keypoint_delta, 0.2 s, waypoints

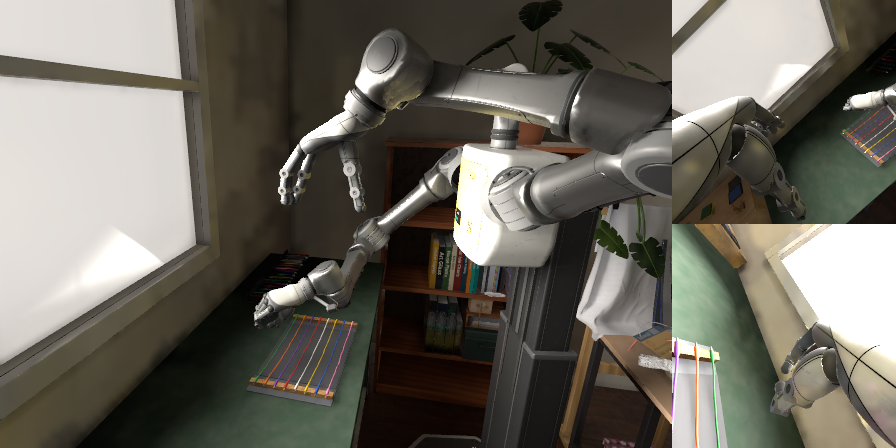R -191 596 958, -54 84 8, -71 -41 -57, 4, tips 17 36 122, 19 66 124, 7 47 80, -11 44 71. L -12 145 626, 0 100 0, 93 0 -37, 104, tips 9 10 133, 25 -112 135, 6 -113 135, -11 -113 131. Base. Camera 718, 1 29 96, 100 -2 0

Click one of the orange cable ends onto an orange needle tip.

R505522490542519488526518497t500500500i500500500m500500501r500499499 L500500500 B500500500
